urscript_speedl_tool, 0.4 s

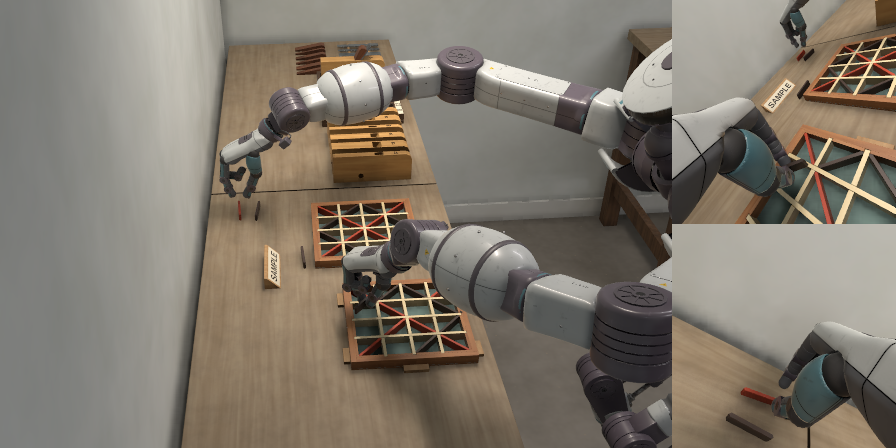R -259 1052 1735, -8 100 -1, -100 -8 2, 5, tips 22 40 153, 24 76 155, 9 54 93. L 46 1053 1303, -3 100 9, 85 7 -52, 0, tips 21 -48 153, 25 -70 155, 9 -54 83. Base. Camera 1109, -1 55 83, 100 2 0

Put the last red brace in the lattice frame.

speedl(in_tool([0.000, 0.000, 0.000, 0.00, 0.00, 0.00]), a=5) # right
rq_move(244) # right
set_thumb([0.000, 0.000, 0.000]) # right
set_index([0.000, 0.000, 0.000]) # right
set_middle([0.000, 0.000, 0.000]) # right
speedl(in_tool([0.001, 0.004, 0.009, 0.02, 0.04, 0.00]), a=5) # left
rq_move(255) # left
set_thumb([0.000, 0.000, 0.000]) # left
set_index([0.000, 0.000, 0.000]) # left
set_middle([0.000, 0.000, 0.000]) # left
set_base([0.000, 0.000, 0.000])
